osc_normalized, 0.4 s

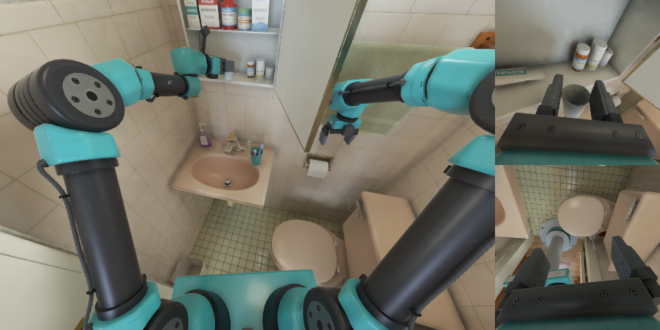R 553 -381 280, 0 0 -100, -1 -100 0, 94. L 818 46 476, 65 -72 -24, -73 -68 6, 42. Camera 49 -3 711, 67 -3 -75, -5 -100 0

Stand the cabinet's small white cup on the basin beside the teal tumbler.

[0.001, 0.000, 0.000, 0.000, 0.000, 0.000, -1.00, -0.033, -0.045, -0.090, 0.205, 0.131, 0.387, 0.16]
